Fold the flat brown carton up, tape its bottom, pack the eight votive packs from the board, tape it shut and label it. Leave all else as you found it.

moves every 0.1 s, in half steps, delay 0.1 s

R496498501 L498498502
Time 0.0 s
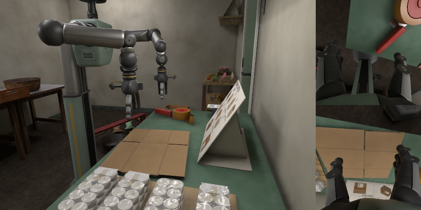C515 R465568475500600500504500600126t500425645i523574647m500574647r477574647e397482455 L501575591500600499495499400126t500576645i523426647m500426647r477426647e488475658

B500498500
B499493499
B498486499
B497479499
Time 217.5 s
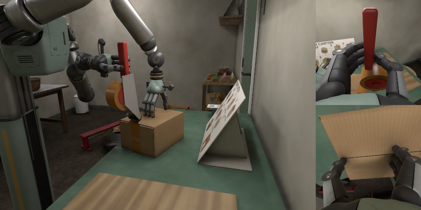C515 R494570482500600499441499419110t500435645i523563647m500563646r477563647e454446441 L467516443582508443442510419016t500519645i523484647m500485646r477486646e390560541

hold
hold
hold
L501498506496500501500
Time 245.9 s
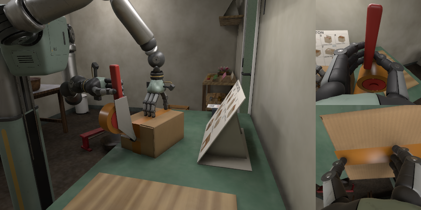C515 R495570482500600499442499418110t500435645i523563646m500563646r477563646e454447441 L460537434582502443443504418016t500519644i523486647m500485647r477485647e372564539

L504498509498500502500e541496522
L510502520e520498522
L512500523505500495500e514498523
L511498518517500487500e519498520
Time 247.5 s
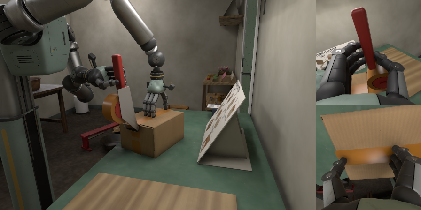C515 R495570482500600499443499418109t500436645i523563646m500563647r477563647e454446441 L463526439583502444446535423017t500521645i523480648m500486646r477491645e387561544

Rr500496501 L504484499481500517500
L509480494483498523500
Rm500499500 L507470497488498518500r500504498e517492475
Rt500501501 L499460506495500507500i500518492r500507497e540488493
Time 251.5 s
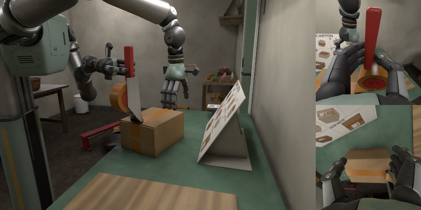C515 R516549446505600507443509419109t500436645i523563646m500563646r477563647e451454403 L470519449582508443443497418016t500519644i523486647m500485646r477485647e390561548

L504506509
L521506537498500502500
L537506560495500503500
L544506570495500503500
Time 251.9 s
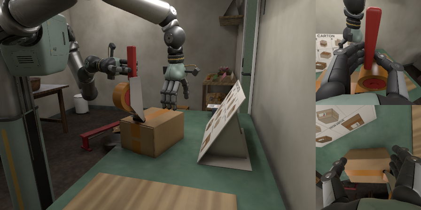C515 R516549445506600507442509419109t500436645i523563646m500563646r477563647e451454403 L474519453582508443443496418016t500519644i523486647m500485646r477485646e391560552

L544506568495500505500
L542506565495500505500
L540508565493500505500
L542508567493500507500
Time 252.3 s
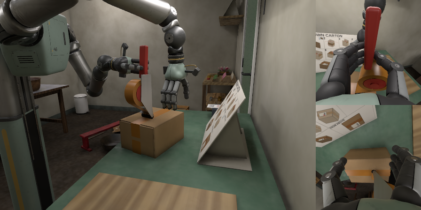C515 R516549446505600507442509419109t500436645i523563646m500563646r477563647e451454403 L483519467581507442443491418016t500519644i523485647m500485646r477485646e394558566

L544508568493500507500
L546508568493498507500
L546508568493500507500
L544508568493500507500
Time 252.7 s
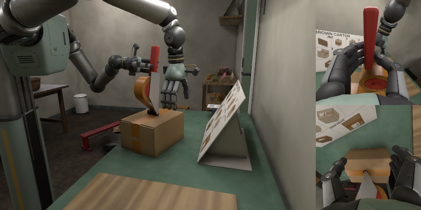C515 R516549446505600507442509419109t500436645i523563646m500563646r477563647e451454403 L493519481581507442444483419016t500519644i523485647m500485646r477486646e396554578

L544506568493500507500
L544506568493500507500
L544506568493500507500
L544506568493500507500
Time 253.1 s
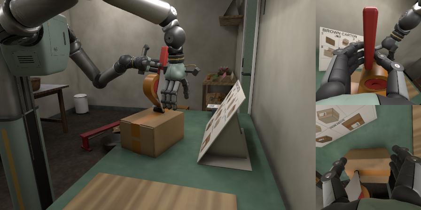C515 R516549446505600507442509419109t500436645i523563646m500563646r477563647e451454403 L503519495581507441445474421016t500519644i523484647m500485646r477486646e397549588

L538504558495500505500
L520502532
hold
hold
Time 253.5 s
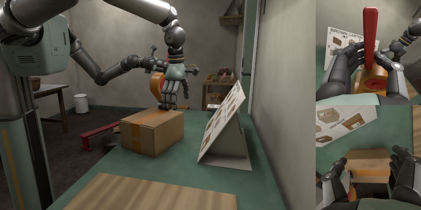C515 R516549446505600507442509419109t500436645i523563646m500563646r477563647e451454403 L509520505580507441445469422016t500519644i523484647m500485646r477486646e398545594

R461506523491500504500 L518500532489498504500
R423514548486500510500 L540500565478498510500i500517493m500513495r500509497
R405522561488498508500 L551508583473498513500e500484520
R401532558 L550520581470498517500e500496502
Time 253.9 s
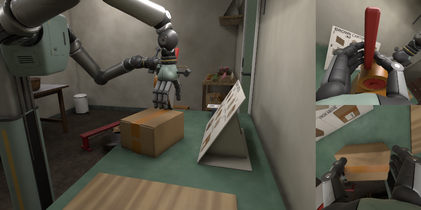C515 R506551452501600501442501418109t500436645i523563646m500563646r477563647e451453405 L515521513580506441448458425016t500519644i523486647m500485646r477484647e398544596

R403544549 L545528572470498519500i500515494m500514495r500514495e497520471
R415552539 L538540558470500521500e500534447
R435554528 L533550549470500521500e503532442
R462548519 L529552542472500519500e509526445
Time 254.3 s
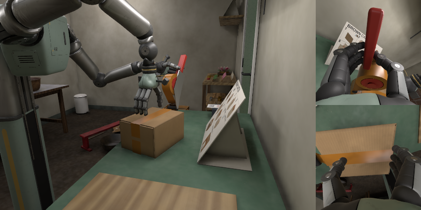C515 R486562462501600499443500418109t500436645i523563646m500563646r477563647e452457405 L525529529580504440456436437016t500518644i523486646m500485647r477483647e397547592

R482542509 L525556537472498521500e511522443
R494534501 L520554532472498521500e515516444
R496518497 L514548523472500519500e518510450
L508540514474500517500t500476489i500514494r500516494e516506458
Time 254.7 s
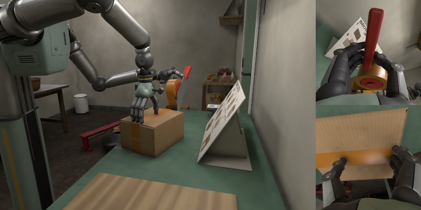C515 R484570465500600499443500418109t500436645i523564646m500563646r477564646e454462406 L531542537580503440467418453016t500518644i523486646m500484647r477483647e398552580

Ri500499500 L503530505474500517500e516506460
R496506497 L500516498474500517500e514506458
L499502496472498519500e516506446
Rt500500501 L497494493470498521500
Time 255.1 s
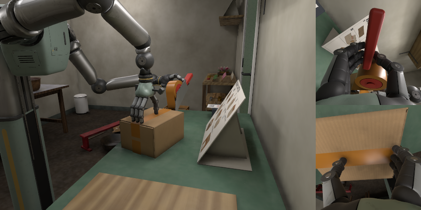C515 R483570465500600499443499418110t500435644i523563646m500563646r477563646e454462407 L532548538579502439478407469016t500518644i523487646m500484647r477482648e401554571

Rr500499501 L495494493470500521500i500512495m500515494r500519492
Ri500499501 L495496493472502521500e539486412
L496496491481502515500i500508497r500525490
hold
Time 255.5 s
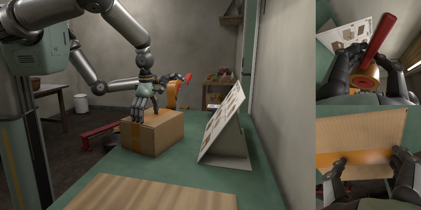C515 R484570465500600500443500418109t500436645i523563647m500563646r477564647e454462406 L531548538579501439491401488017t500518644i523490645m500483647r477475648e406554554

Lt500476489i500505498r500528489
hold
Ri500499500
Rr500498501 L495496495488500508500e517490477
Rr500498500 L493496497483500513500e526484458
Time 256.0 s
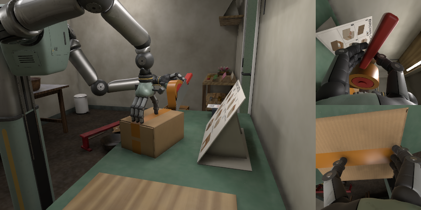C515 R484570465500600499443500418109t500436645i523563647m500563646r477564647e454462406 L531548538579501439492401488017t500518644i523491645m500483647r477475648e407553551

Rt500499499 L493496493484502511500e525482464
L494500491484502509500i500504499m500517494r500527491e521486477
L494502491i500503499r500526491e512492488
Rr500497501 L494502491e509496496
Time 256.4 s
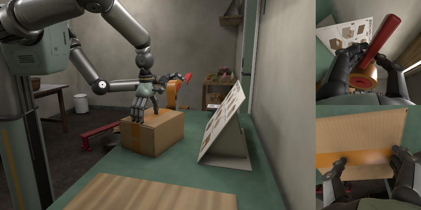C515 R484570465500600499443500418109t500435645i523563647m500563646r477564646e454462406 L531548538580500440496400495018t500519644i523491645m500483647r477473649e410551544

Lt500476489i500502499r500530489
L496498489493502507500
hold
Lm500518493r500528490
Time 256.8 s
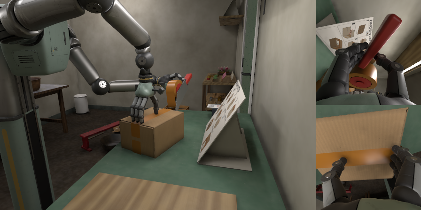C515 R484570465500600499443499418110t500435645i523563647m500563646r477564646e454462407 L530549538580500440497400496018t500519644i523491645m500483647r477473649e411550543

L496500491
L496508491
L494516491i500501500r500531488
Rt500499501r500496501 L492520488495502505500
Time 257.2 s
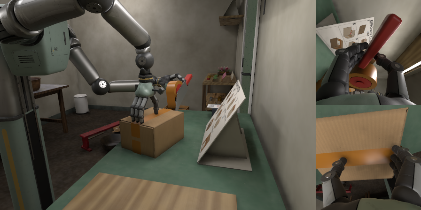C515 R484570465500600499443499418110t500435644i523563647m500563646r477564646e454462407 L531550538580500440497400496018t500519644i523491645m500483647r477473649e411550543

L492522486497502504500r500529489
L492522486
L492520486496502501500
L491508484498502502500
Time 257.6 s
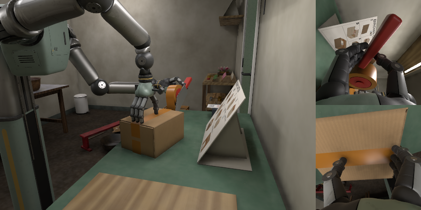C515 R483570464500600499443500418110t500435645i523563647m500563646r477563646e454462406 L530555538580500440496400493018t500519644i523491645m500483647r477473649e409551544

L490496480502502500500i500501500r500531488
L482478468516502491500
Rt500500499 L474466456528502481500e475512481
Ri500501500 L469460451533502476500i500501500r500533487e462520495
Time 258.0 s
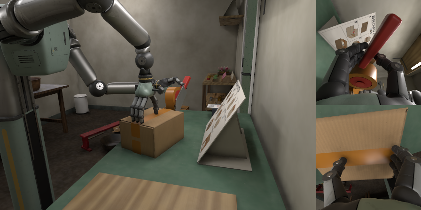C515 R483570464500600500443500418110t500435645i523563647m500563646r477563646e454462406 L528553534580502440488403481018t500519644i523490646m500483647r477473648e407552541

L468458453536502474500e458524508
L472460456536502474500e459522521
L475462461533502476500e468516518
L479466472528502479500
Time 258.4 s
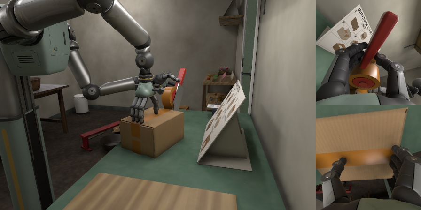C515 R483570464500600499443499418110t500435644i523562647m500563646r477563646e454462407 L522545525580503440468417453017t500519644i523490646m500483647r477476648e397558542

L483470484526500481500
Rt500501501r500496502 L487464504526500481500
L488458522526500481500i500504498r500527488
L480446531531502477500
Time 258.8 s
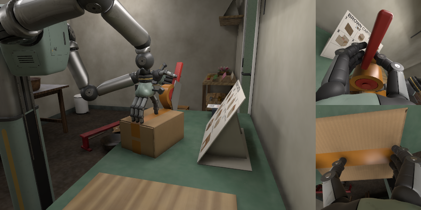C515 R483570464500600499443499418110t500434645i523563647m500563646r477563647e454462407 L519538523580504441457436437017t500519644i523488647m500484647r477479647e394559544

Rt500502501r500497501 L469432533537502475500
L461424533538500473500
L458424529536500472500
L473454515521500484500i500505498r500524490
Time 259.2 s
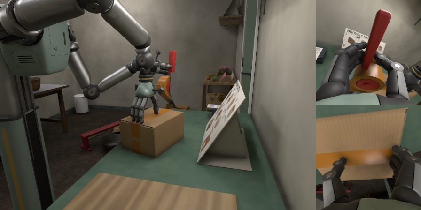C515 R483570464500600499443499418110t500435645i523563647m500563646r477563647e454462407 L512524531581505442447466423016t500519644i523488646m500484647r477480646e394559553

L491484504507500495500
Rt500502500 L498496500
hold
R496502497500502498500 L498500502501502496500
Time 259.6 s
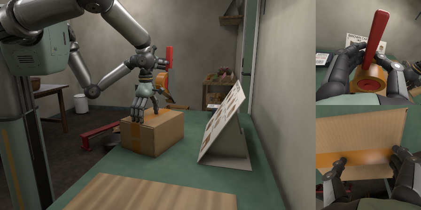C515 R483570464500600500443499418110t500435645i523563647m500563646r477563647e454462407 L510520532581506442445474420016t500519644i523488647m500484647r477481646e394559557

R495472495500508498500 L495514515513506484500
R494440491500516498500r500497500 L492532529526512472500
R494436487500528498500t500499500r500501499 L489540537533514466500
R493454484500538500500t500499500r500503499 L487540536533514466500
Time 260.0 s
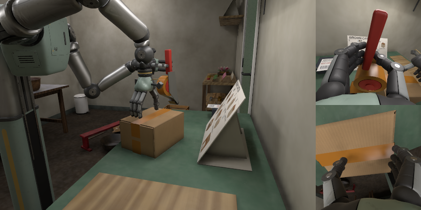C515 R483562463501600500436500424108t500436645i523563647m500563646r477560647e453459404 L509525536578502438438494422016t500519644i523487647m500485647r477482646e392560561

R496470481500544500500 L489540535533514466500i500507497r500521491
R496480479500548500500 L491542535533514466500
R494484477500550500500e491496482 L491540535533514466500e503486549
R494484477500552500500 L489540535535514464500i500509497m500515494r500519492e506482554
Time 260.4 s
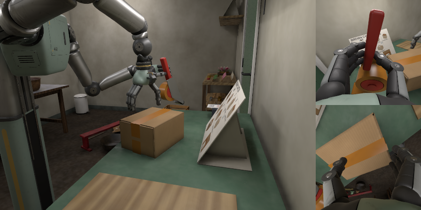C515 R482556459500600499413500450109t500436645i523563647m500563646r477563647e450457399 L507534544571499430433529432016t500519644i523486647m500485647r477484645e389558572

R492484476500552500500e491492484 L487538534535514464500e500474573
R492484478500550500500e490482490 L489540535535514464500e501468580
R494482478500550500500e490484490 L492544533535514466500
R494484477500550500500e490496486 L492546529535514468500i500511496r500516493
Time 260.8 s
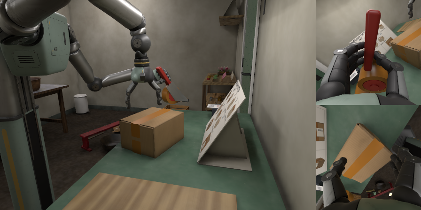C515 R481553454500600499401500487109t500436645i523563647m500563646r477563647e447454395 L505544551563500422439563452016t500519644i523485647m500485647r477485645e389553587

R494486477500550500500e491502482 L496552522537514468500
R494484477500550500500e491500484 L501560516541514469500
R494484477500550500500e488484489 L504566511542512471500
R494484477500548502500e488482489 L507572507542512471500
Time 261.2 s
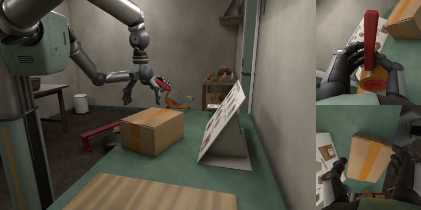C515 R481549449500600499403500526109t500436645i523563647m500563646r477563647e444453390 L505557556555510417453586479016t500519644i523484647m500485647r477486645e393546597

R494490487500528502500e495492495 L505572505542512471500i500513495r500514494
R497498495500508500500 L507572505544512472500
L507570505543514476500
L505562505543516478500
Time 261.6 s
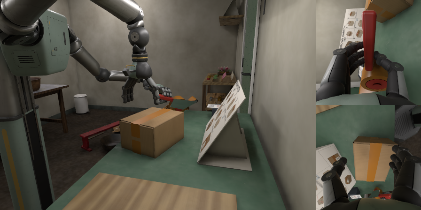C515 R480548447500600499409500543109t500436645i523563647m500563646r477563647e442451389 L507574557551525417471595511016t500519645i523484647m500486647r477487645e399540601

R496498499 L500546502541520486500i500514495r500512495
L496530499540524493500
L492518500540528502500
L490512498539530508500
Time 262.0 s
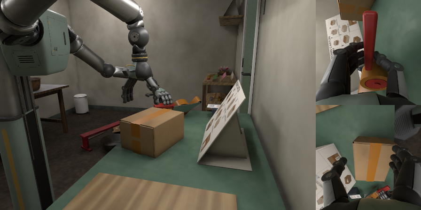C515 R480548447500600499409500542109t500436645i523563647m500563646r477563647e442451389 L507584557539545420484589542016t500519645i523484647m500485647r477486645e407533603

L488506500537532509500e569436493
L487504504537534507500e571428489
L486504508538536505500e570424483
L484506507536538505500e569426470
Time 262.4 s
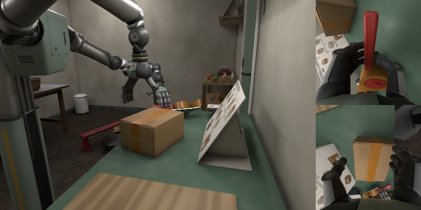C515 R480548447500600499409500542109t500436645i523563647m500563646r477563647e442451389 L505587558517568429493573568016t500519645i523485647m500485647r477486645e420520602

L486506510536538503500e562434461
L489506512535536499500e554444462
L493508513533538496500e546448460
L495510515534538494500e538454461
